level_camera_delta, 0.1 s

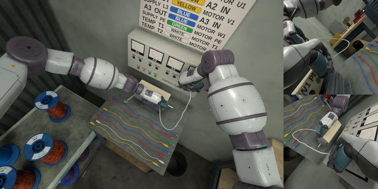R 312 587 408, 49 87 2, -78 43 46, 0, tips 26 47 132, 28 67 134, 9 55 79. L 184 743 384, 61 79 -5, -71 57 42, 0, tips 26 -47 132, 28 -66 134, 9 -56 78. Base. Camera 879, 7 85 53, 100 -8 0

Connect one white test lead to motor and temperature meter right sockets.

R499501499499500501500t501515493i502487493m500500500 L499501499500500500500t500485493i502512493m500500500 B500500500
